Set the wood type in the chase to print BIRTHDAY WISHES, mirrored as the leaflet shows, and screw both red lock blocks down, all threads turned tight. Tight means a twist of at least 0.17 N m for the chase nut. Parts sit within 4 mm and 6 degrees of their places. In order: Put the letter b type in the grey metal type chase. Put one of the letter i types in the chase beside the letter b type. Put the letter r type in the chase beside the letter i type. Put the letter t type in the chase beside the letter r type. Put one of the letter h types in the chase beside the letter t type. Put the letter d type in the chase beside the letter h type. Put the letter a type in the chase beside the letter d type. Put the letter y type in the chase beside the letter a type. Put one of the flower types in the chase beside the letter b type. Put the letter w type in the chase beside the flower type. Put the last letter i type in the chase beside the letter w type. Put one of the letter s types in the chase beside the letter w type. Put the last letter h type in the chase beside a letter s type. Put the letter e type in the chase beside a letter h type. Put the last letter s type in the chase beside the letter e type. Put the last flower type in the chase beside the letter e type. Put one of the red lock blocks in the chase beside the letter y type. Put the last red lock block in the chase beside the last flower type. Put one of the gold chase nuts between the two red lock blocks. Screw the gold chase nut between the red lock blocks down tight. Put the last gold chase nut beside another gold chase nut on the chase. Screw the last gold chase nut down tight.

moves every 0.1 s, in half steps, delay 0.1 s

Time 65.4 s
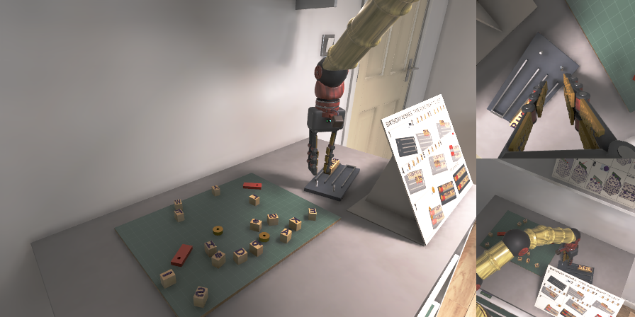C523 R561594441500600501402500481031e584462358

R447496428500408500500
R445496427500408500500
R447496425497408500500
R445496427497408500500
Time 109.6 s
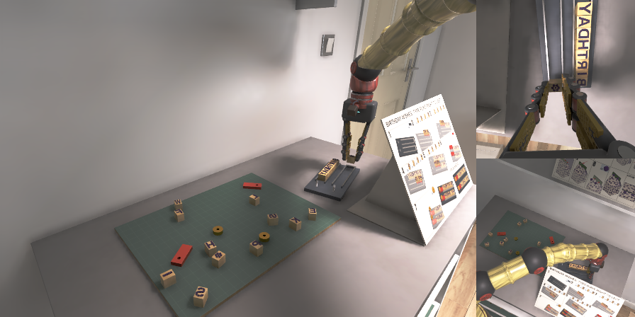C523 R596595466500600500418500557024e601478371

R500518497
R501518496
R501514496
R501508499
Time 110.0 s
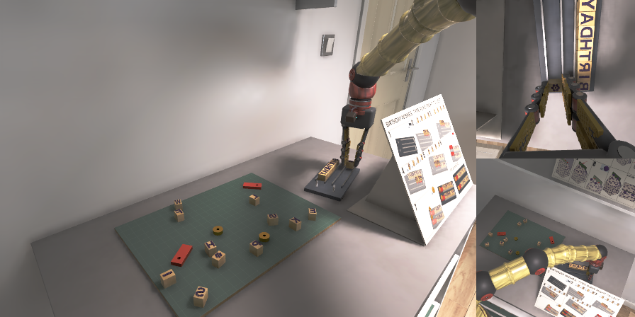C523 R595599466500600500418500557024e601481372

R501502501
R503498500
hold
hold
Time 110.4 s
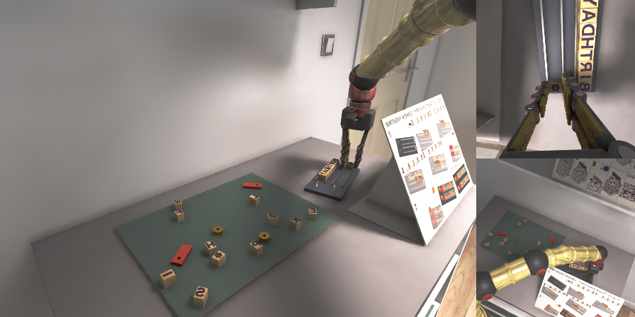C523 R596601466500600500418500557024e601482373

R500496497500500500510
hold
hold
hold
hold
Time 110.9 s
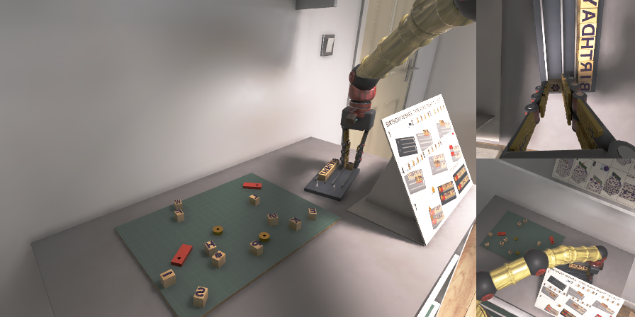C523 R596601466500600499418500557024e601483373

hold
hold
hold
hold
hold
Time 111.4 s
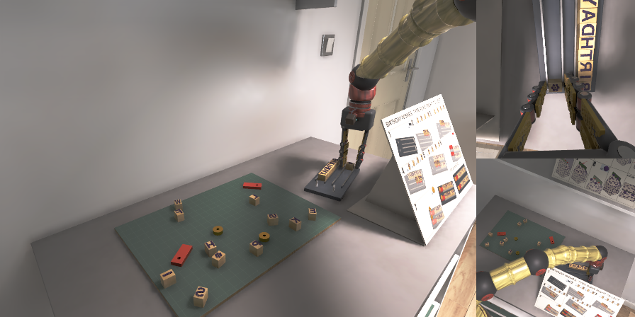C523 R596601466500600500418500557034e601483373

R500490497
R500482497
R498472496
R491466492
R470470485500504500500
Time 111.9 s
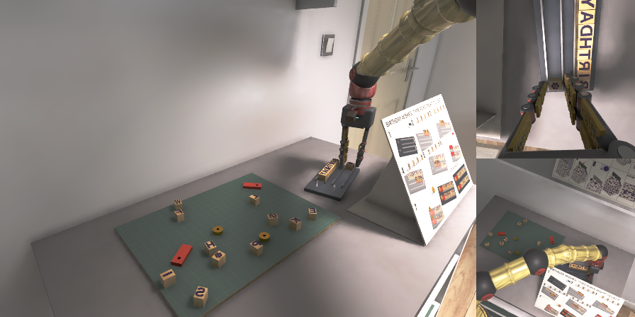C523 R596598466500600500418500557034e601481372

R447478475500508500500
R418488462500510500500
R397490458503512500500
R385494453500514500500
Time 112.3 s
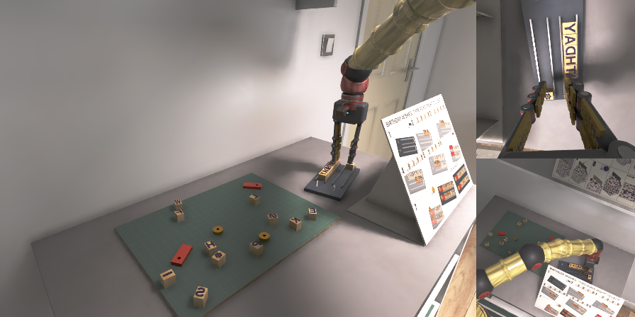C523 R585594461500600500421500561034e596475369

R382496447499516501500
R384496449500516500500
R382496450500514500500
R381496449500514503500
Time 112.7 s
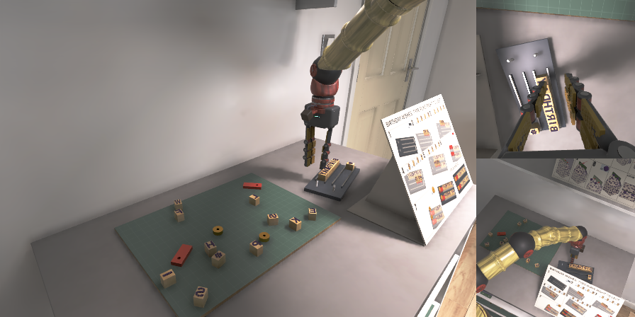C523 R563594453500600500428500569034e582470363

R381496449500516503500
R382494450500516500500
R382496447500514500500
R381496449500514503500
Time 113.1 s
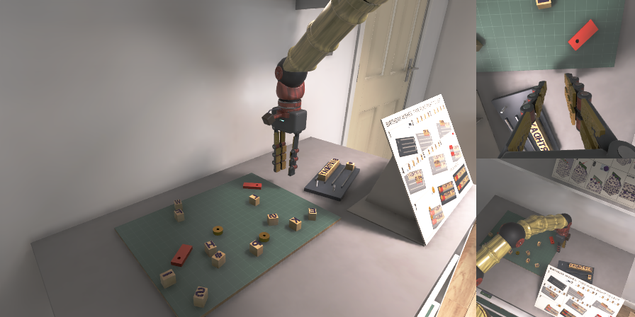C523 R537594442501600500436500577034e569469358

R382496450500516503500
R382496450500516503500
R382498447499514501500
R382496447499514501500
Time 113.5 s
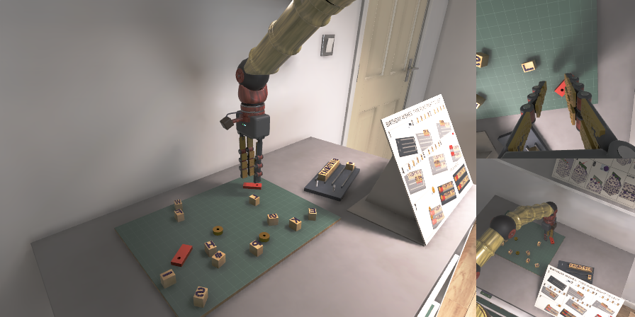C523 R511594432501600500445500584034e556471352

R384494449501516501500
R384496449501516501500
R384498449500514503500
R395498454500512503500
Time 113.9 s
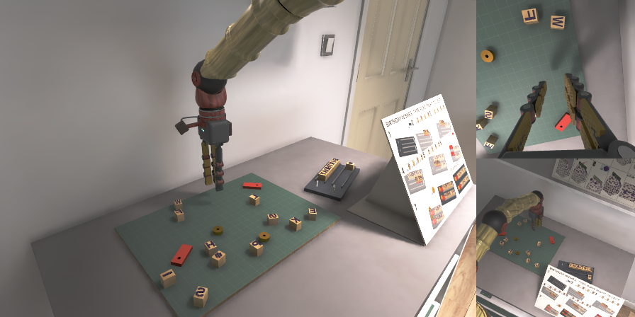C523 R482594420501600500457500590034e542477347

R412498462501512501500
R438498472501508501500
R464498483499504501500
R487496493
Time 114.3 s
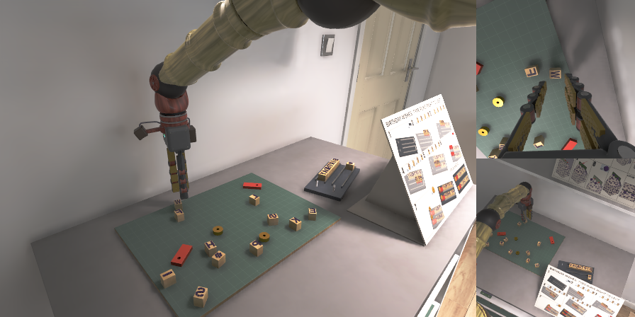C523 R462594412501600501464500593034e532485342

R500496497
hold
hold
hold
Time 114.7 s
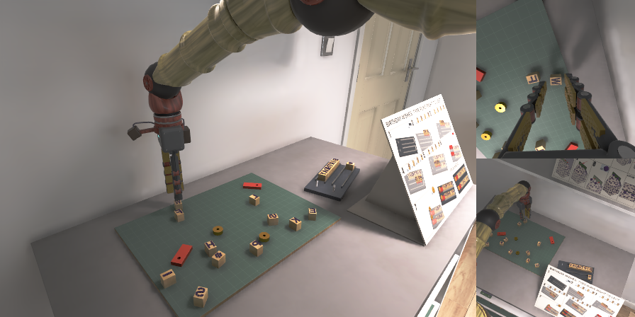C523 R460594411501600500465500594034e531487342

hold
R503498500
R506496500
R506496500
hold
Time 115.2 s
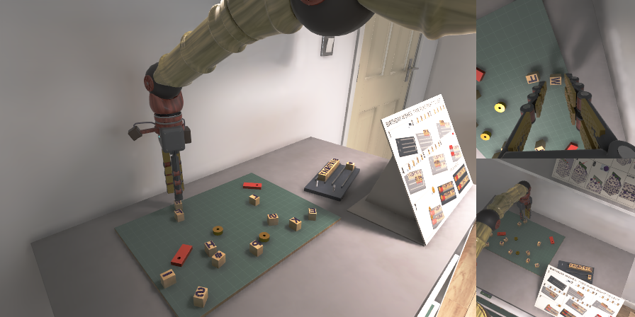C523 R460594411500600500465500594034e531487342

hold
R501506499501502501500
R500518497
R500526497500502500500
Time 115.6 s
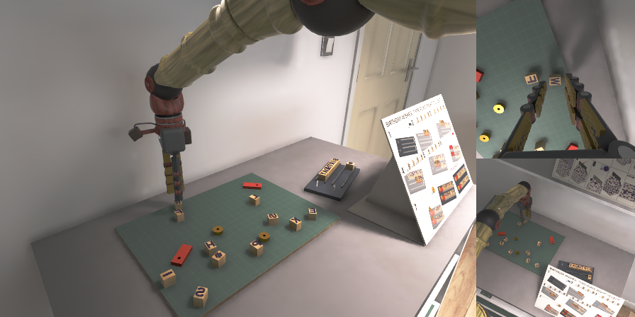C523 R460596411500600500465500594034e531487342

R501528499
R504524498
R504514498
hold
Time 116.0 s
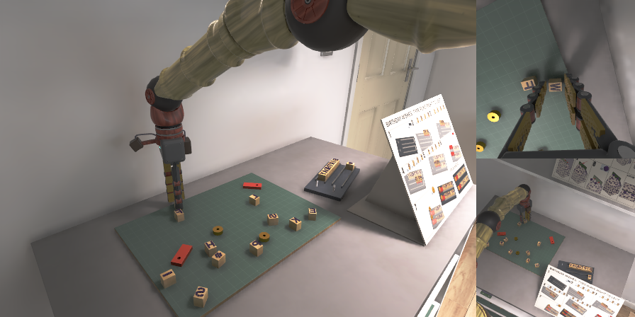C523 R460602411500600500466500594034e530491343

R504498498
R504498498500500500487
hold
hold
